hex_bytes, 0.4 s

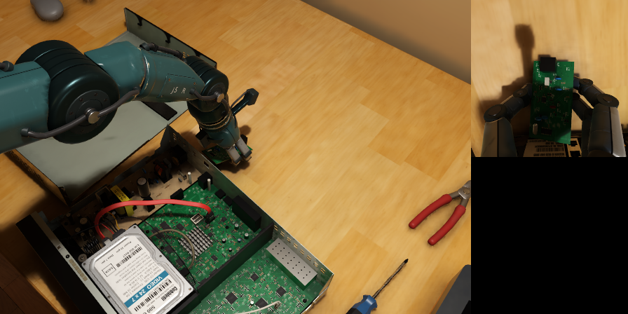R -3 726 548, 20 96 18, 68 0 -73, 30, tips 0 -25 123, 10 26 123, -10 14 123. Camera 742, 1 81 59, 100 -1 0

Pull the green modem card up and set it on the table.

8008008008008008009E78007AB80180084F7FF8008497FA
